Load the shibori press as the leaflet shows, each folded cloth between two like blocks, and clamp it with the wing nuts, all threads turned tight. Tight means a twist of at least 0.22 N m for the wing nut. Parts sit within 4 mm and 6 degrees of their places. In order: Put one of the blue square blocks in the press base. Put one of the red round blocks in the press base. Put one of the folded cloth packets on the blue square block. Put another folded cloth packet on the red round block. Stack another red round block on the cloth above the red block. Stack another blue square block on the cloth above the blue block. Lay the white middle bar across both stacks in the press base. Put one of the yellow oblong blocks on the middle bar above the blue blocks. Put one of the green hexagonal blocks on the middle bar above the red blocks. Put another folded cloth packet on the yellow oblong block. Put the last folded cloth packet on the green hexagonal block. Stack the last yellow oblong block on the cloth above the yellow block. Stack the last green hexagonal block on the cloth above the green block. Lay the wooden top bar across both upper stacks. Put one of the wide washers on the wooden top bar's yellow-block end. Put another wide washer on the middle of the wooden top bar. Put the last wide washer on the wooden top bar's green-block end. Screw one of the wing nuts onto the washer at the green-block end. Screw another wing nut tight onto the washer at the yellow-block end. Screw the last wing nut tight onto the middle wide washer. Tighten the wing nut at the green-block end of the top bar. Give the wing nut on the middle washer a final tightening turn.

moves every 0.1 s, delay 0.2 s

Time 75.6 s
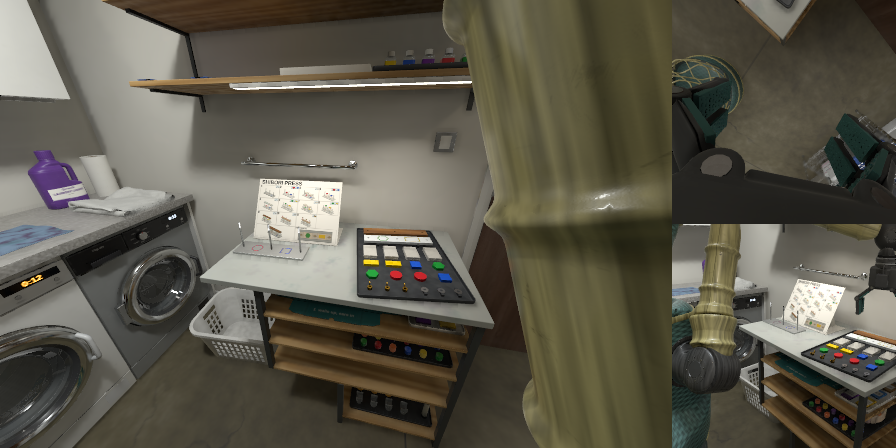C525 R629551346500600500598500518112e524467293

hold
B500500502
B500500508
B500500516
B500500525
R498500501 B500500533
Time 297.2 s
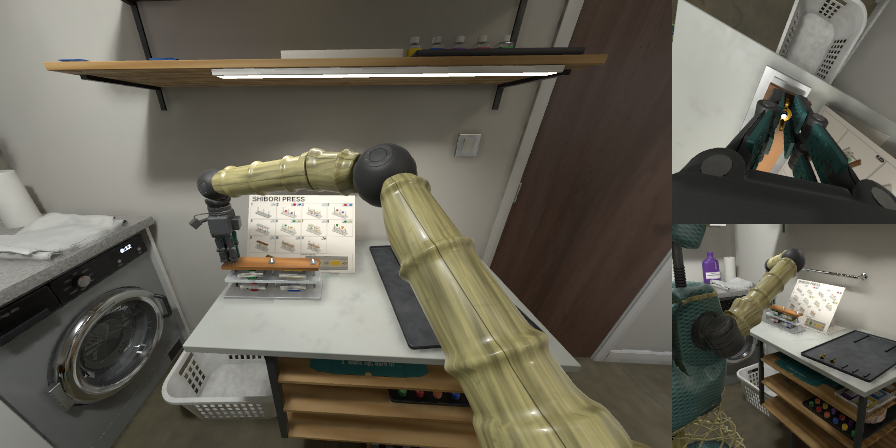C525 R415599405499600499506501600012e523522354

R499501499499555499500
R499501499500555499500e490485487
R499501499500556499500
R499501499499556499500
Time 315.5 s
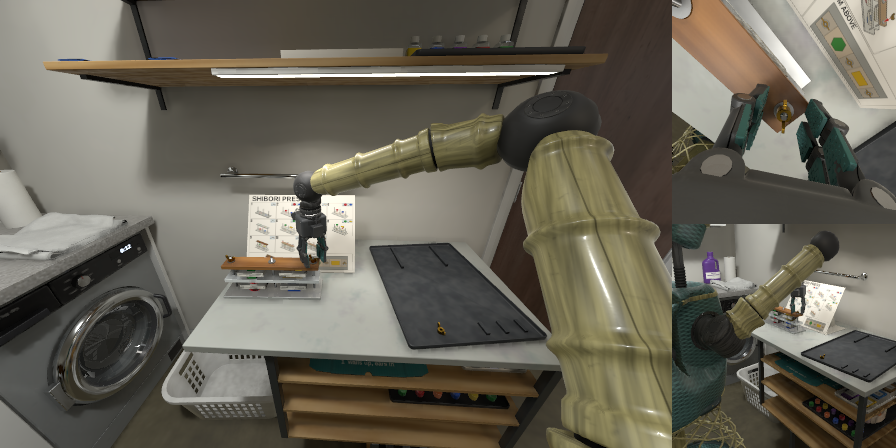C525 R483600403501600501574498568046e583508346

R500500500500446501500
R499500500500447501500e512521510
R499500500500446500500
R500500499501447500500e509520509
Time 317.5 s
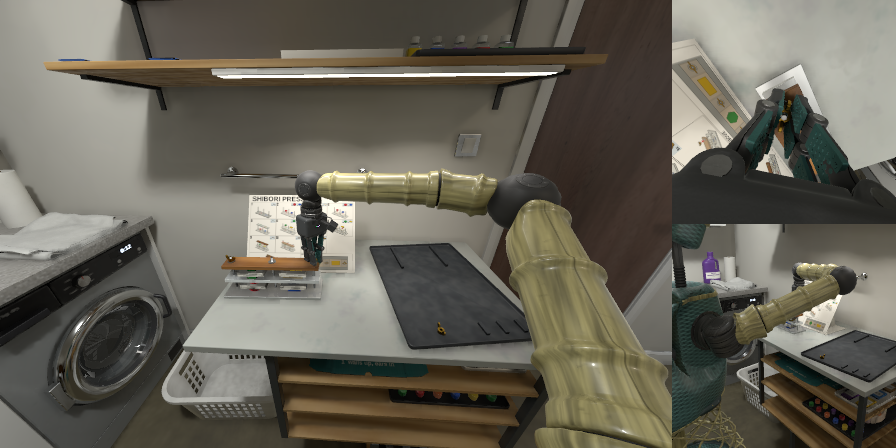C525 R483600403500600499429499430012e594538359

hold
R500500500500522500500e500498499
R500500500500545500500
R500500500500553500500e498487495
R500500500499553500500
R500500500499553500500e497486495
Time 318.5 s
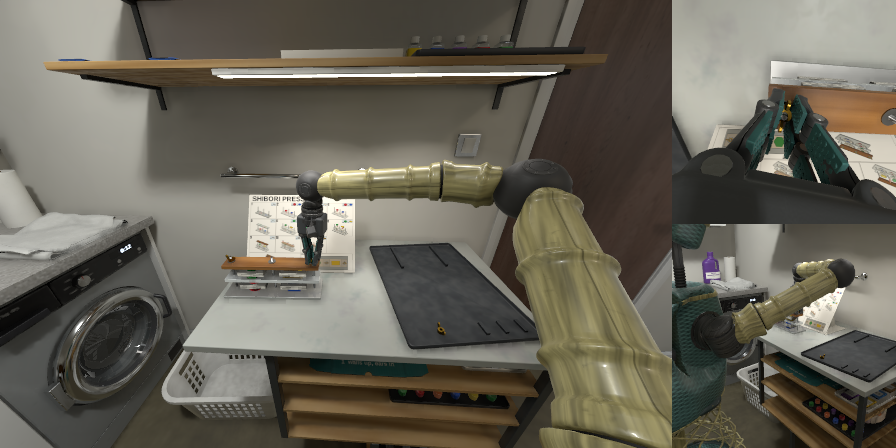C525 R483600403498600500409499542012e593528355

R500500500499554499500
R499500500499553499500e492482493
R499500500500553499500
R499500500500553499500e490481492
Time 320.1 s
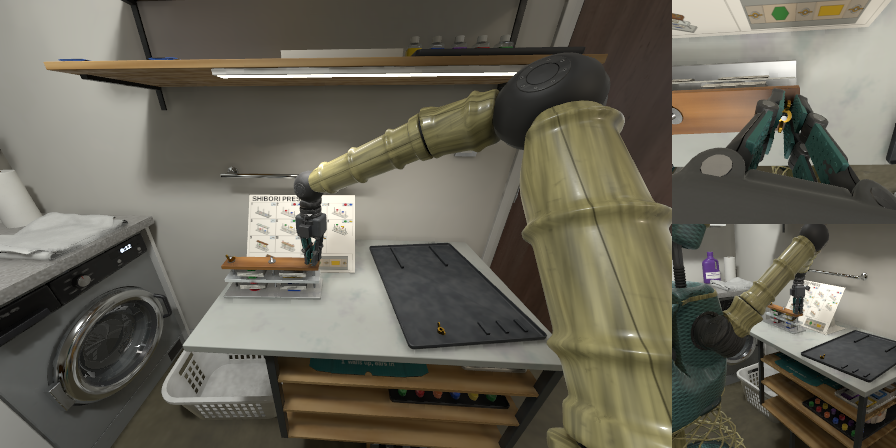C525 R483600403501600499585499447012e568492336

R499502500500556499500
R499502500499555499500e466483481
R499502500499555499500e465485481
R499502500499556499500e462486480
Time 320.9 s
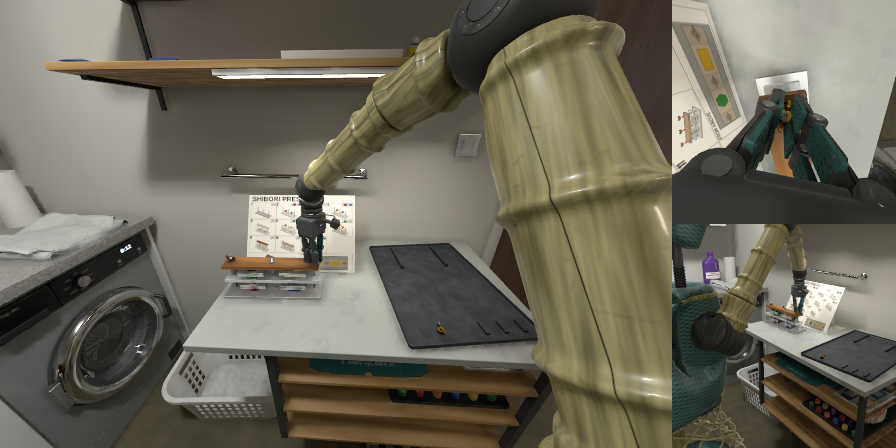C525 R483600403499600499439499421012e539478319

hold
R500500500500500500500
hold
hold
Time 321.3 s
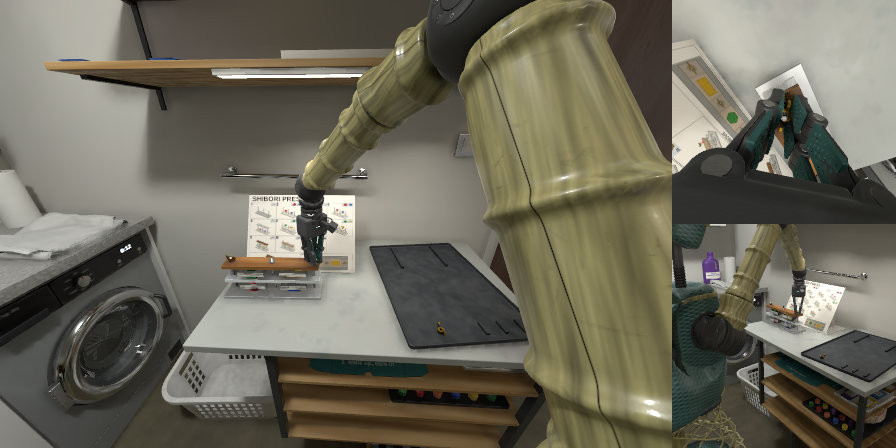C525 R483600403499600499428499430012e537478318

hold
R500500500500499500534
R499501500500497500500e497500500
R499502500500492500500e493500499
R499501500500478499500
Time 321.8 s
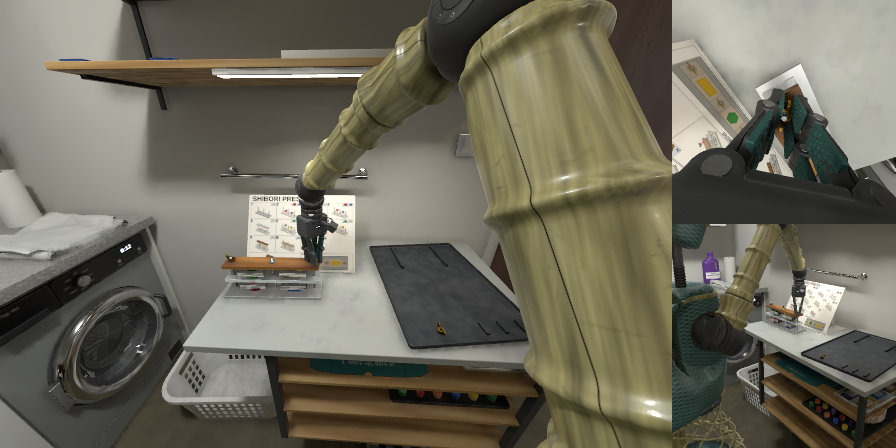C525 R483600403499600499429499430022e537478318

R499500499500463500500
R501500500500454500500
R501500500500448500500
R499499499500443501500e540514521
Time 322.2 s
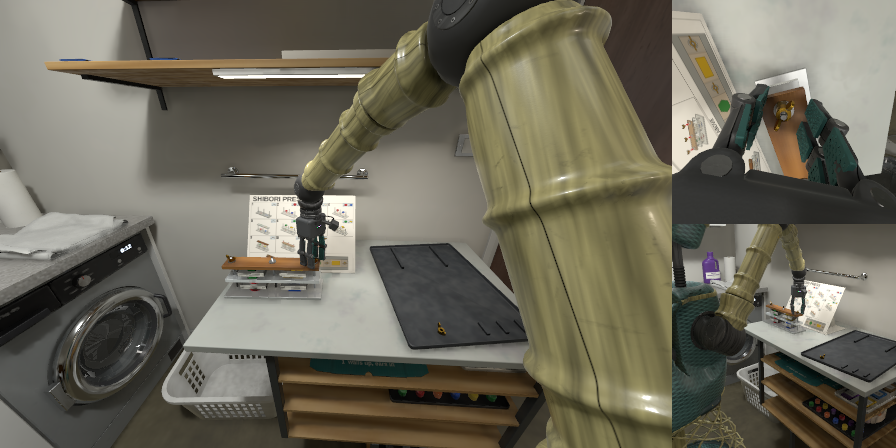C525 R483600403500600499462499407046e543480321

R499499499500441501500e542518523
R501499501500442501500
R500500500500442500500e534521520
R499500499501442500500
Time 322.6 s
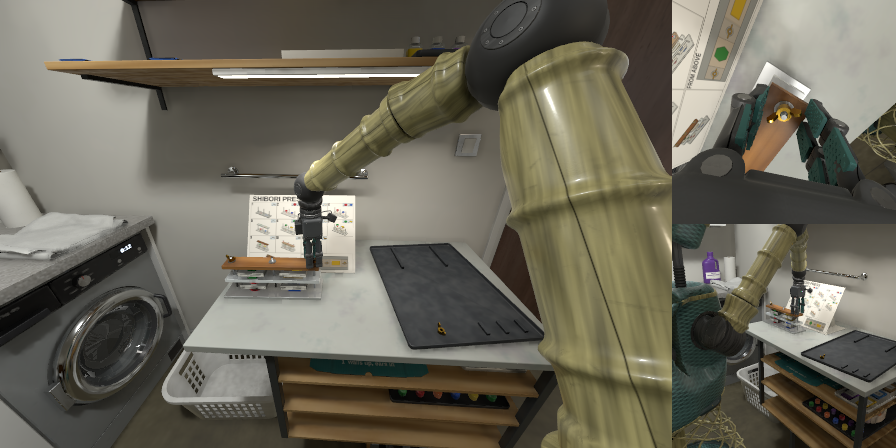C525 R483600403501600499545499411046e559486330

R500500500501441501500e532523519
R500499500500442501500
R500500500500441500500e526525518
R499500500500442500500
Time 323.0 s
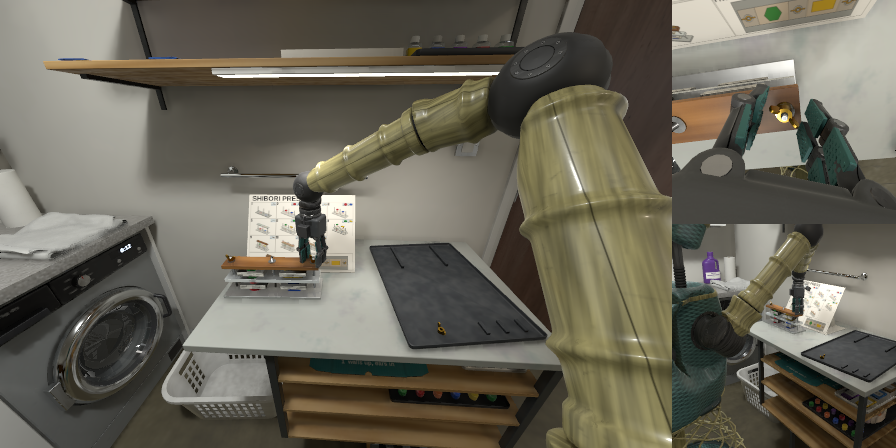C525 R483600403501600500597499477046e572496338

R500500500500443500500e522525516
R500500500500444500500
R500500500500444501500e518524513
R499500499500445501500
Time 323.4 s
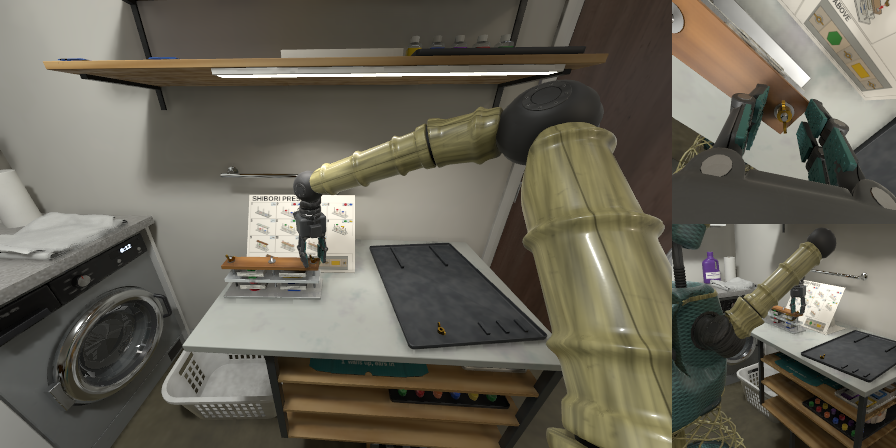C525 R483600403501600501580499560046e581506345

R500500500501446500500e515523511
R500500500501446500500
R500500500500447500500e512521510
R500499499500447500500
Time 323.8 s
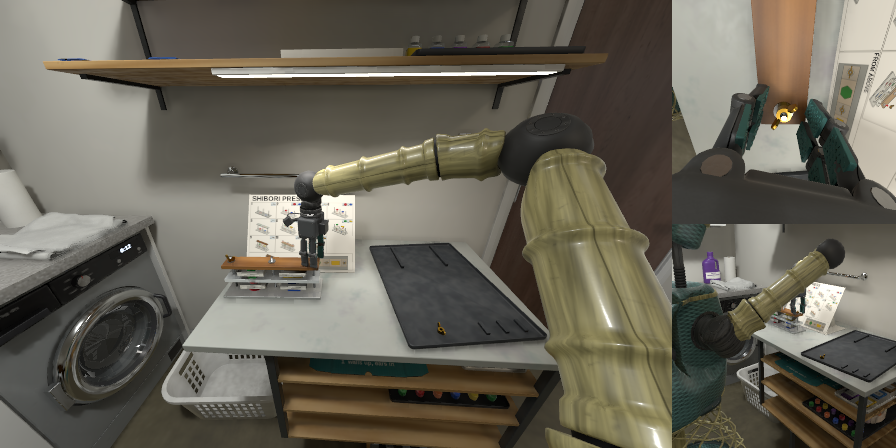C525 R483600403500600501511499599046e587516350

R500500499500447500500e509520509
R499500500500447501500
R499500500500447501500e507519508
R500500500501447500500
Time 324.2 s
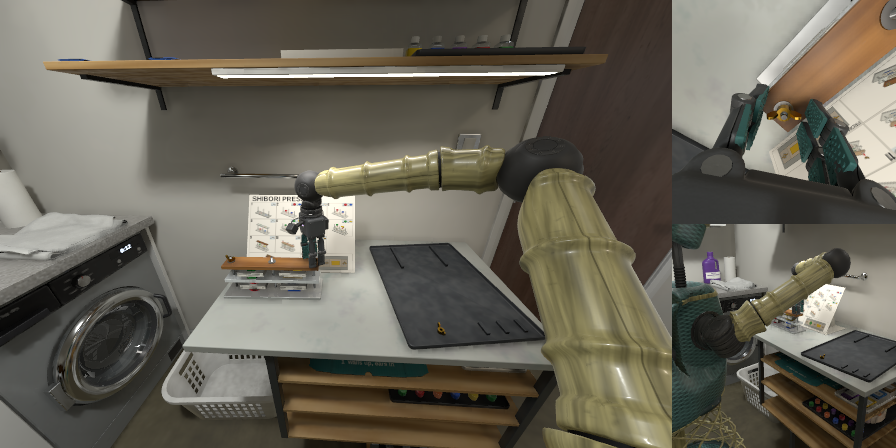C525 R483600403499600500436499577046e591524354

R500500500501447500500e505517506
R500500500500447500500
R500500500500447500500e505517506
R500499500500446500500
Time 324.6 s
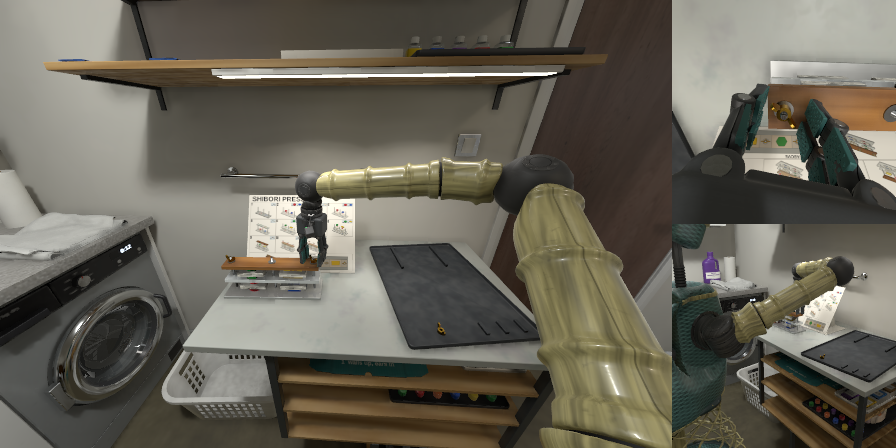C525 R483600403499600500400499508046e593531356

R499500499500450501462e502515506
R499500500500464501500
R500501500500481500500
R500499499500493500500
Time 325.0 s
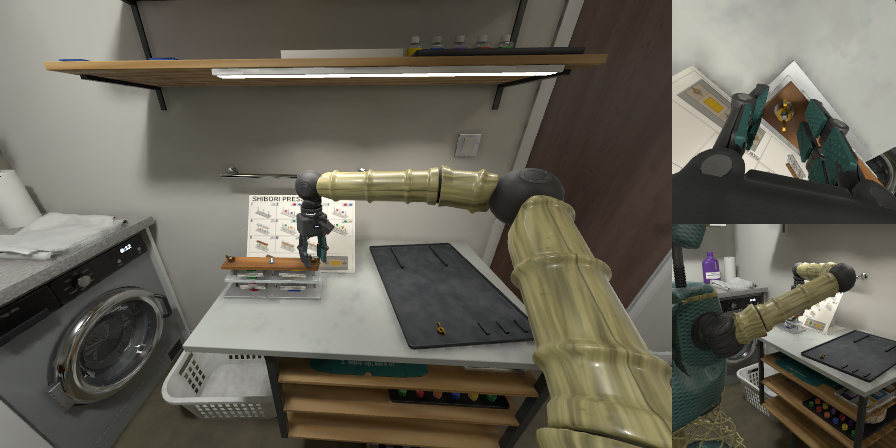C525 R483600403499600499422499438041e594537359

hold
hold
R500499500500500500495
hold
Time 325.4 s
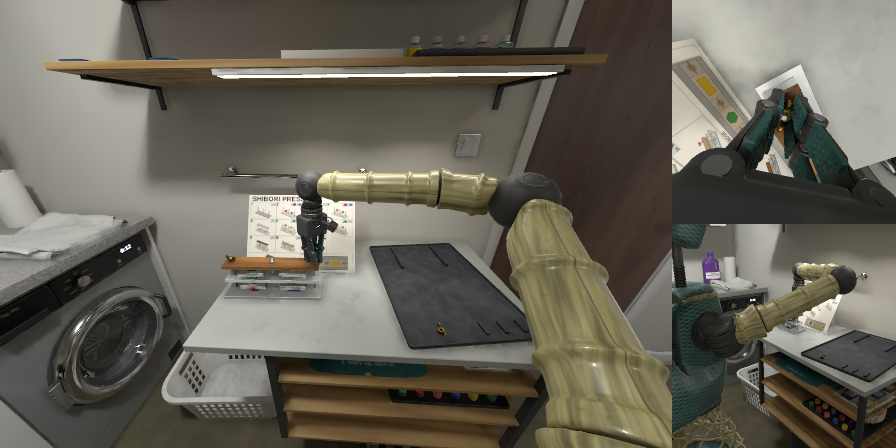C525 R483600403499600499429499430012e594538359

hold
R500499500500522500500e499495498
R500499500500545499500e498489496
R499499500500553499500
R499499500500553499500e497484494
R499499500500553499500
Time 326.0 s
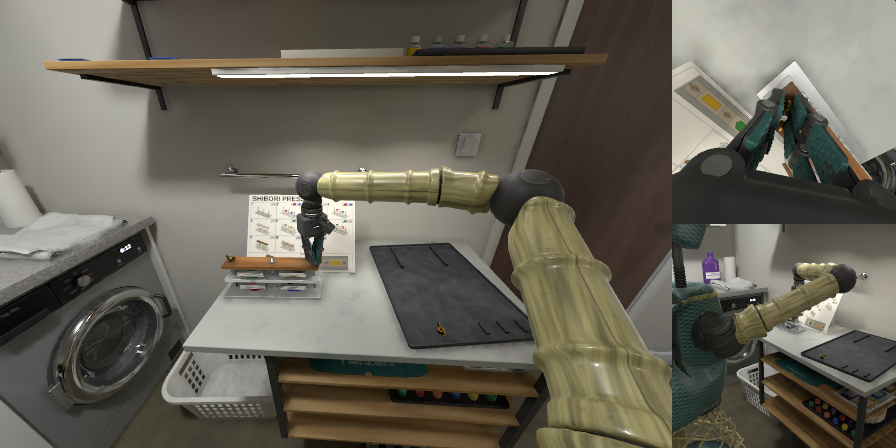C525 R483600403499600499406499465012e594533357

R499499500500553500500e496484494
R499500500500554500500
R499500500499553500500e494483493
R499500500499553499500e493483493
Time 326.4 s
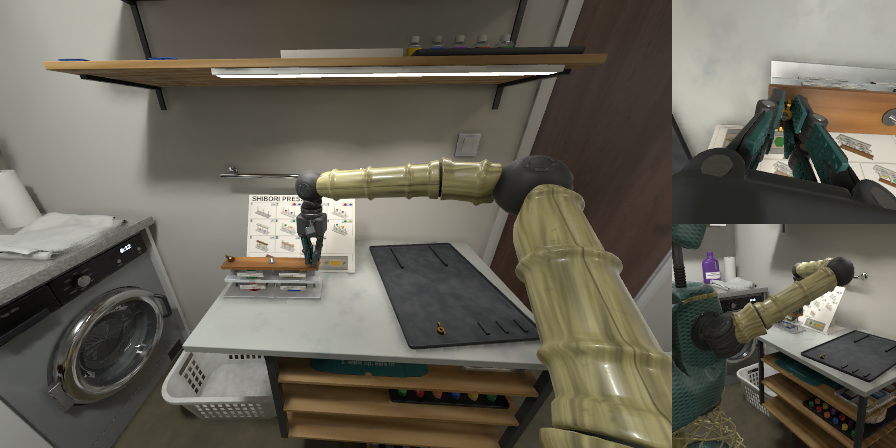C525 R483600403499600500409499542012e592526354

R499500500499554499500
R499500500500553500500e492481492
R499500500500553500500
R499500500499554499500e489481491
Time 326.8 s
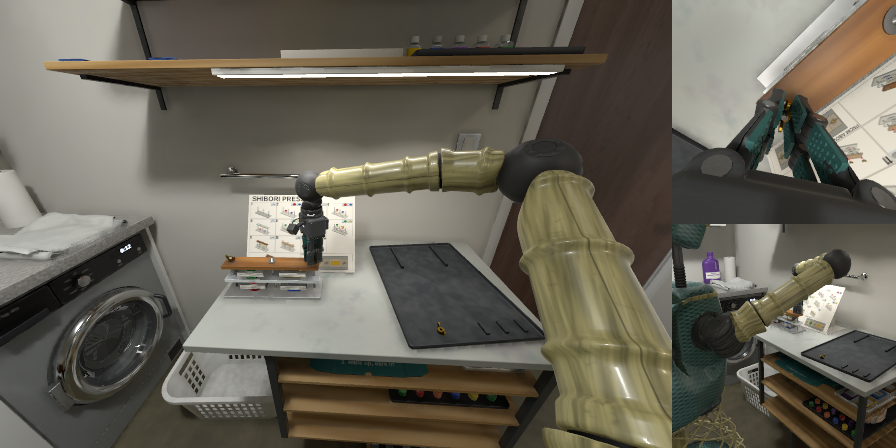C525 R483600403499600501467499595012e589518351

R499500500499555499500
R499500500500556499500e486479489
R499500500500556499500
R499500500500555500500e483478488
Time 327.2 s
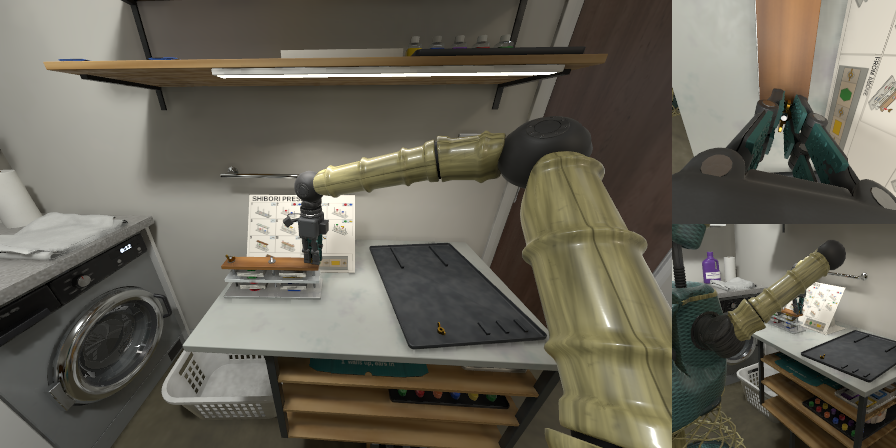C525 R483600403500600501547499588012e584509347

R499500500500556500500
R499500500500556499500e479477487
R499501500499556499500
R499501500499556499500e476477484
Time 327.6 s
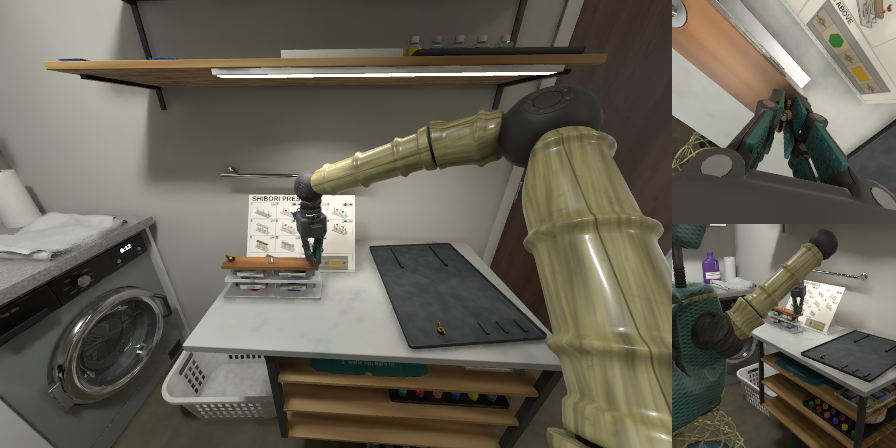C525 R483600403500600501597499525012e576500341

R499501500500556499500
R499501499500556499500e472478482
R499501499500556499500
R499501500499556499500e468481482
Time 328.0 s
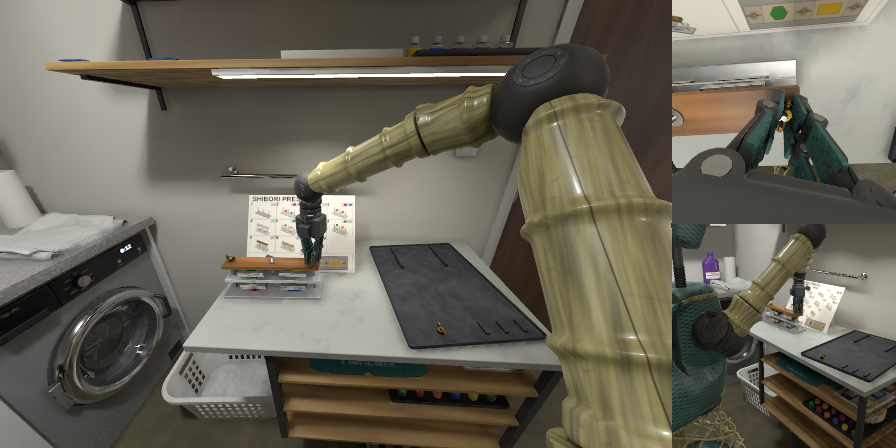C525 R483600403501600500583499445012e565490334

R499501500499556499500
R499501500499555499500e465484481
R499501499500556499500
R499502499500556499500e460487480
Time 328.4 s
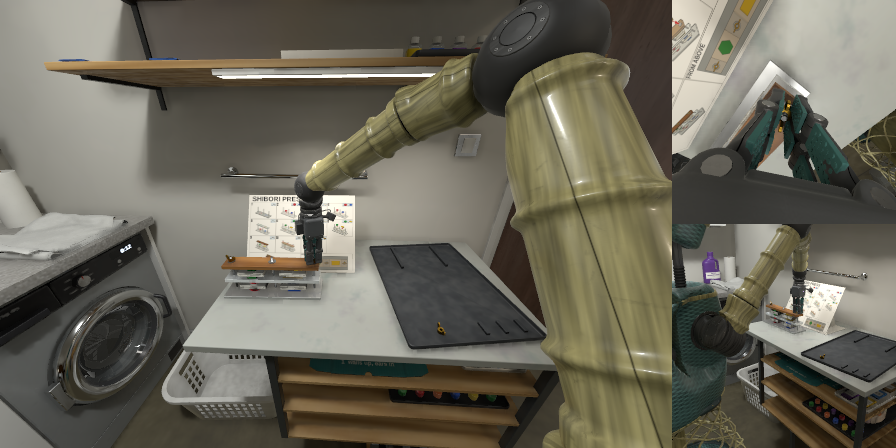C525 R483600403500600499515499401012e551482326

R499502500500556499500
R499502500499545499500e466494484
R499502500500523499500
R499502500500506499500
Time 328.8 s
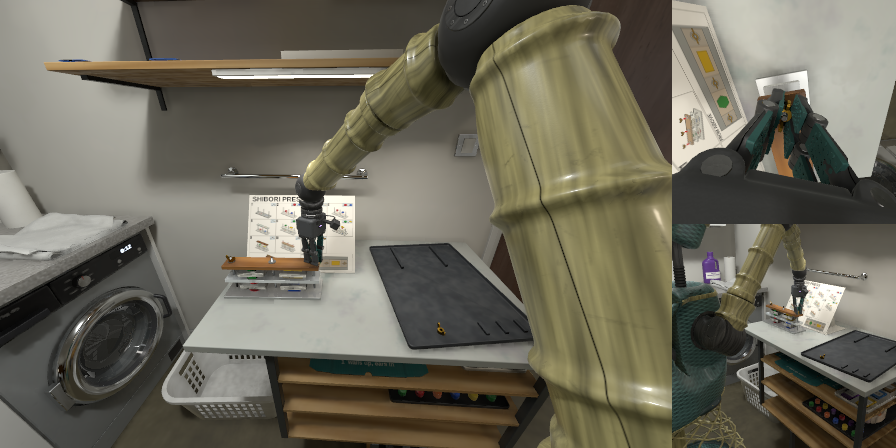C525 R483600403499600499437499422012e536478317

hold
hold
R500500500500500500500
hold
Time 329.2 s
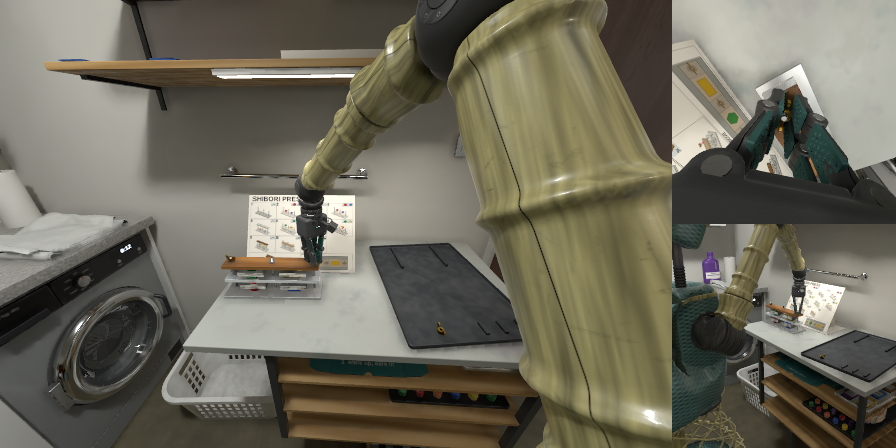C525 R483600403499600499428499430012e534477316

hold
hold
R499501500500497500534e498500500
R499501500500492500500e494500499
R499501500500477500500
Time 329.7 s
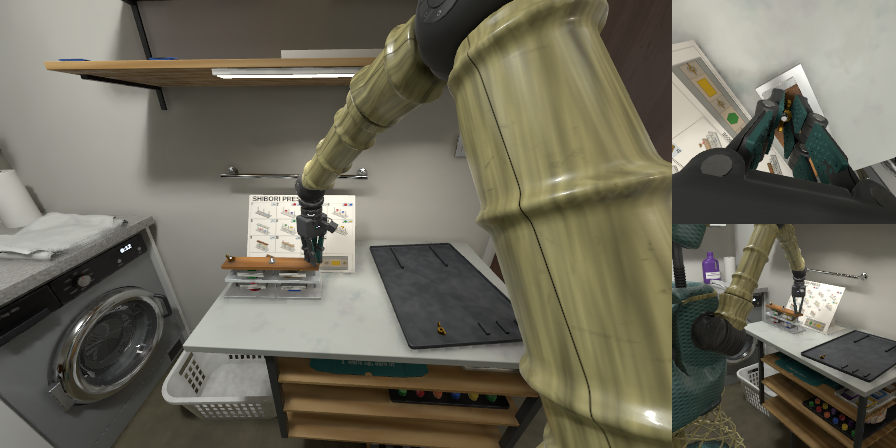C525 R483600403499600499428499430012e534477316

R500500500500463500500
R501500500500453500500
R500500500500447500500
R499499499500443501500e540512520
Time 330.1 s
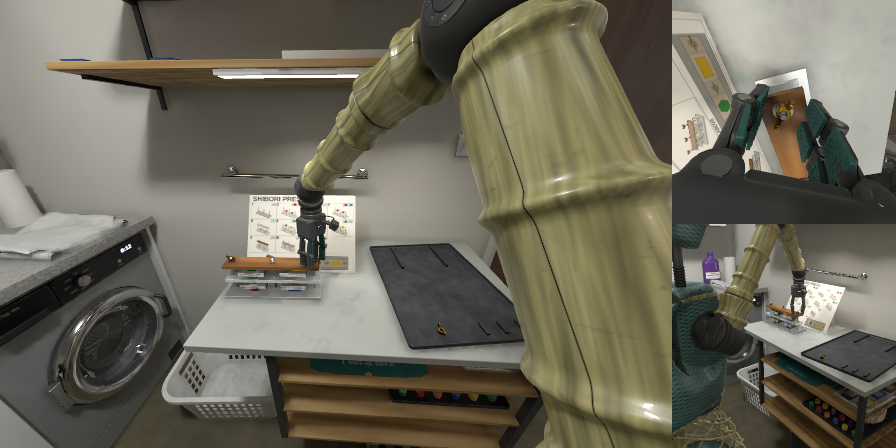C525 R483600403500600499461499408046e540479320

R500499499500442501500e542516522
R501500500500442501500
R500500500500441500500e536519521
R499499500501442500500
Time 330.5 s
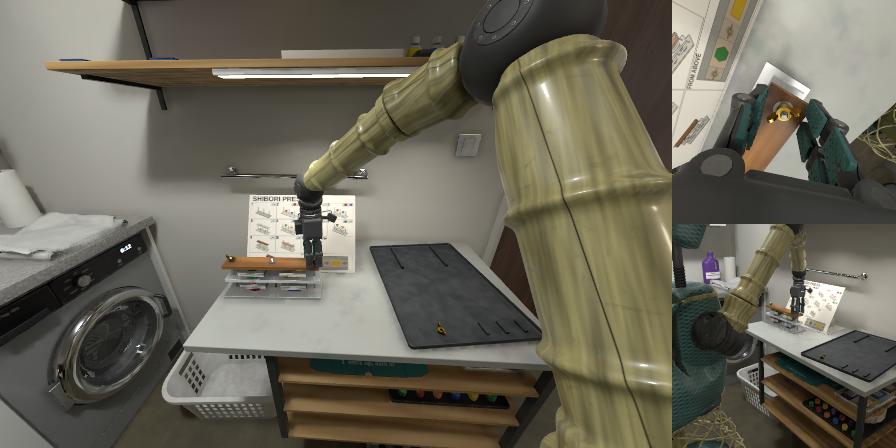C525 R483600403501600499545499410046e556485329

R500500500500442501500e533522520
R500500500500442501500e531525520
R500500500500441500500
R500500499501442500500e525524516
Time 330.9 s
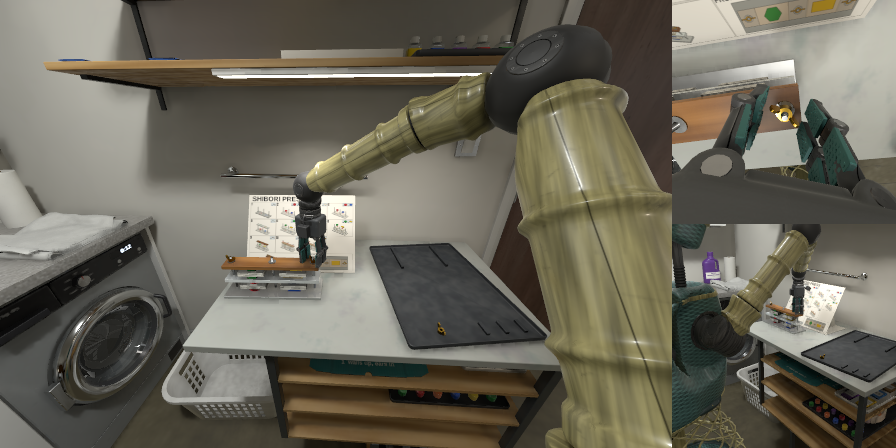C525 R483600403501600500597499477046e570494337

R499499499501443500500
R500500500500444500500e521525515
R500500500500444500500
R500500500500444501500e518524513
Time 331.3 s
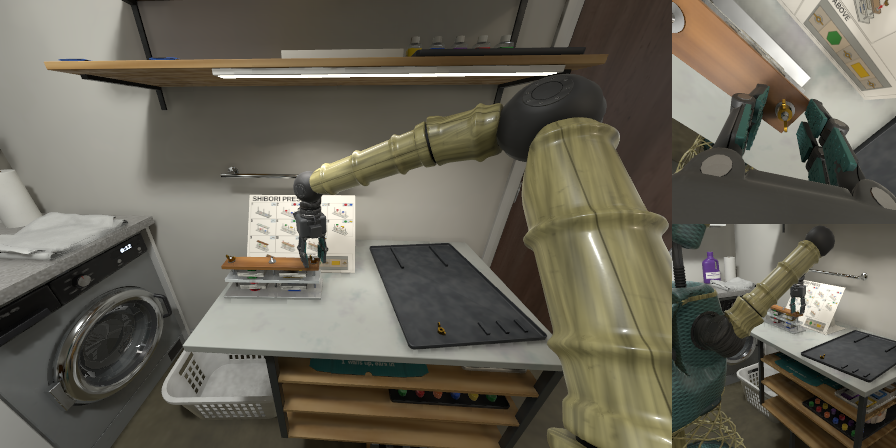C525 R483600403501600501581498559046e580504344

R500500500500445501500
R500500500500446500500e513523512
R499500500500447500500
R499500500500447500500e511521510
